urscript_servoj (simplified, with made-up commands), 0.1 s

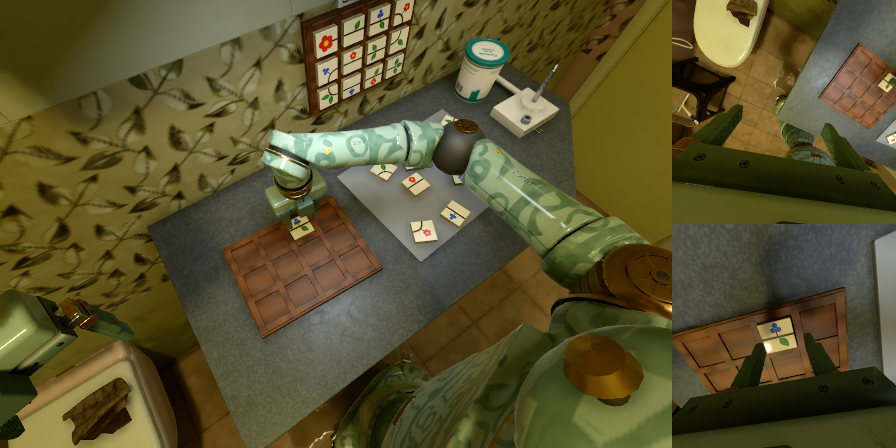R joints 85 26 -79 82 -141 116 34, 545 -143 61, 1 -2 -100, -32 -95 1, 54. L joints 134 43 -103 92 163 -128 95, 465 238 319, 0 0 -100, 0 -100 0, 110. Torso joints 342. Base. Camera 244 69 682, 33 -35 -88, -74 -67 -1
right: servoj([1.4819, 0.4615, -1.3719, 1.4249, -2.4642, 2.0291, 0.5879])
right: rq_move(130)
left: servoj([2.3462, 0.7447, -1.7994, 1.6092, 2.8532, -2.2280, 1.6551])
left: rq_move(0)
set_torso([0.342])
set_base([0.000, 0.000, 0.0000])

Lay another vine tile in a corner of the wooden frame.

right: servoj([1.4844, 0.5656, -1.3546, 1.5464, -2.4612, 2.0678, 0.6606])
right: rq_move(103)
left: servoj([2.3466, 0.7439, -1.7995, 1.6095, 2.8534, -2.2279, 1.6560])
set_base([0.000, 0.000, 0.0006])
